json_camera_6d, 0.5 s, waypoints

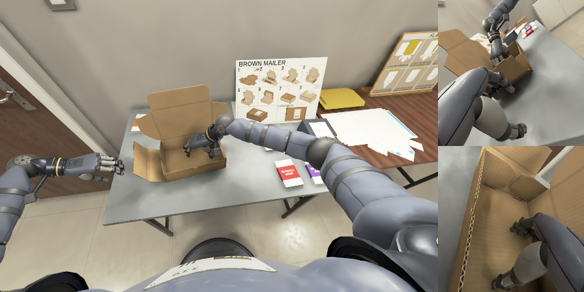R -85 41 728, 0 58 81, -99 -10 7, 88, tips 15 -4 125, 21 98 126, 4 101 124, -13 100 122, -27 98 106. L -395 111 612, 40 44 80, -87 45 19, 59, tips 15 -9 125, 21 -81 125, 4 -85 126, -13 -83 122, -27 -84 111. Base. Head -6 54. Camera 628, 0 -59 -81
{"right": {"position": [-0.085, 0.041, 0.728], "rotation": [-0.124, 0.807, -0.577, -0.992, -0.102, 0.070], "gripper": 0.088, "thumb": [0.015, -0.004, 0.125], "index": [0.021, 0.098, 0.126], "middle": [0.004, 0.101, 0.124], "ring": [-0.013, 0.100, 0.122], "little": [-0.027, 0.098, 0.106]}, "left": {"position": [-0.395, 0.111, 0.612], "rotation": [0.282, 0.775, -0.565, -0.872, 0.453, 0.187], "gripper": 0.059, "thumb": [0.015, -0.009, 0.125], "index": [0.021, -0.081, 0.125], "middle": [0.004, -0.085, 0.126], "ring": [-0.013, -0.083, 0.122], "little": [-0.027, -0.084, 0.111]}, "base": [0.000, 0.000, 0.000], "head": [-0.106, 0.941]}

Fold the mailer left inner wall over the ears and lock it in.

{"right": {"position": [-0.080, 0.050, 0.737], "rotation": [-0.125, 0.800, -0.587, -0.992, -0.091, 0.087], "gripper": 0.088, "thumb": [0.015, -0.004, 0.124], "index": [0.021, 0.098, 0.126], "middle": [0.004, 0.099, 0.125], "ring": [-0.013, 0.100, 0.121], "little": [-0.028, 0.099, 0.105]}, "left": {"position": [-0.335, 0.101, 0.632], "rotation": [0.279, 0.776, -0.566, -0.873, 0.450, 0.187], "gripper": 0.046, "thumb": [0.015, -0.014, 0.125], "index": [0.021, -0.079, 0.125], "middle": [0.004, -0.080, 0.125], "ring": [-0.013, -0.080, 0.122], "little": [-0.028, -0.082, 0.109]}, "base": [0.000, 0.000, 0.000], "head": [-0.103, 0.940]}
